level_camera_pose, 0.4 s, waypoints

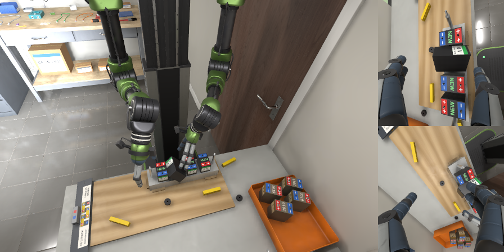R -129 622 364, 0 100 0, 19 0 98, 97, tips 0 -57 145, 12 56 147, -12 56 147. L -1 714 484, -38 82 -43, -14 41 90, 126, tips 0 76 146, 12 -74 147, -12 -74 147. Base. Camera 901, 3 73 68, 100 -4 0
R468655341500600500519500598097t500500500i500500500m500500500 L500678371462582457486541590126t500500500i500500500m500500500 B500500500

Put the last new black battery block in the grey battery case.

Rt500500501i500500501m500501500 L497689373472590467473525593126t500499500
